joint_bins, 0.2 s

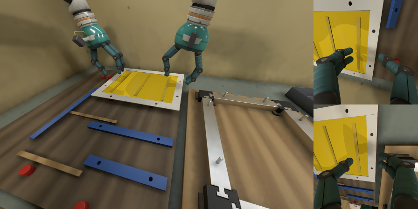R joints 95 27 -90 65 -76 65 -34, 540 12 80, 1 19 -98, -5 -98 -19, 59, tips 0 -39 146, 12 38 147, -12 38 147. L joints 69 56 -59 69 94 -80 -69, 553 275 72, -1 -25 -97, 5 97 -25, 60, tips 0 39 145, 12 -38 146, -12 -38 146. Torso joints 483. Base. Head 12 41. Camera 190 17 246, 74 15 -66, 20 -98 0

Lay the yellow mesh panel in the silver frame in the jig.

124 125 127 124 126 125 126 122 128 128 128 128 128 128 128 128 128 126 125 127 125 126 131 126 122 128 128 128 128 128 128 128 128 128 128 128 128 128 128 128
